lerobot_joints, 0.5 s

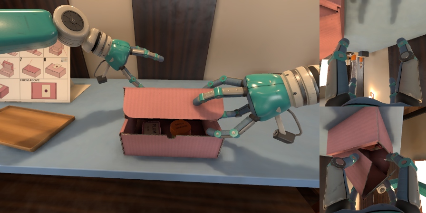R joints 35 56 -53 122 60 -32 -41, 421 -100 964, 37 76 -53, -42 65 63, 84, tips 0 -48 123, 47 0 123, 0 49 123, -49 0 123. L joints 57 36 -52 77 88 -41 -74, 609 61 994, 38 -73 -56, 45 68 -58, 126, tips 0 73 123, 72 0 123, 0 -72 123, -73 0 123. Torso joints 510. Base. Head 2 31. Camera 166 2 1126, 85 2 -52, 3 -100 0
{"right_j1.pos": 35.5, "right_j2.pos": 56.5, "right_j3.pos": -53.5, "right_j4.pos": 121.5, "right_j5.pos": 60.1, "right_j6.pos": -32.3, "right_j7.pos": -41.1, "right_grip.pos": 66, "right_thumb_x.pos": 0.0, "right_thumb_y.pos": -48.4, "right_thumb_z.pos": 123.1, "right_index_x.pos": 47.3, "right_index_y.pos": 0.0, "right_index_z.pos": 123.1, "right_middle_x.pos": 0.0, "right_middle_y.pos": 48.6, "right_middle_z.pos": 123.2, "right_ring_x.pos": -48.9, "right_ring_y.pos": 0.0, "right_ring_z.pos": 123.2, "left_j1.pos": 57.1, "left_j2.pos": 36.0, "left_j3.pos": -51.7, "left_j4.pos": 76.7, "left_j5.pos": 88.4, "left_j6.pos": -40.7, "left_j7.pos": -74.5, "left_grip.pos": 100, "left_thumb_x.pos": 0.0, "left_thumb_y.pos": 73.0, "left_thumb_z.pos": 122.8, "left_index_x.pos": 72.1, "left_index_y.pos": 0.0, "left_index_z.pos": 123.4, "left_middle_x.pos": 0.0, "left_middle_y.pos": -72.3, "left_middle_z.pos": 123.3, "left_ring_x.pos": -72.6, "left_ring_y.pos": 0.0, "left_ring_z.pos": 123.2, "t1.pos": 510.0, "forward.pos": 0.0, "left.pos": 0.0, "turn_left.pos": 0.0, "pan.pos": 1.5, "tilt.pos": 31.5}

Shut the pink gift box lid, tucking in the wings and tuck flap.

{"right_j1.pos": 35.5, "right_j2.pos": 56.2, "right_j3.pos": -53.5, "right_j4.pos": 121.3, "right_j5.pos": 59.9, "right_j6.pos": -32.4, "right_j7.pos": -41.0, "right_grip.pos": 64, "right_thumb_x.pos": 0.0, "right_thumb_y.pos": -48.0, "right_thumb_z.pos": 123.2, "right_index_x.pos": 47.1, "right_index_y.pos": 0.0, "right_index_z.pos": 123.1, "right_middle_x.pos": 0.0, "right_middle_y.pos": 46.0, "right_middle_z.pos": 124.0, "right_ring_x.pos": -48.3, "right_ring_y.pos": -1.0, "right_ring_z.pos": 123.2, "left_j1.pos": 59.6, "left_j2.pos": 28.5, "left_j3.pos": -57.7, "left_j4.pos": 75.9, "left_j5.pos": 77.7, "left_j6.pos": -35.7, "left_j7.pos": -62.2, "left_grip.pos": 100, "left_thumb_x.pos": 0.0, "left_thumb_y.pos": 72.9, "left_thumb_z.pos": 122.8, "left_index_x.pos": 72.4, "left_index_y.pos": 0.0, "left_index_z.pos": 123.2, "left_middle_x.pos": 0.0, "left_middle_y.pos": -72.7, "left_middle_z.pos": 123.2, "left_ring_x.pos": -73.1, "left_ring_y.pos": 0.0, "left_ring_z.pos": 123.4, "t1.pos": 510.4, "forward.pos": 0.1, "left.pos": 0.0, "turn_left.pos": 0.0, "pan.pos": 1.7, "tilt.pos": 31.4}
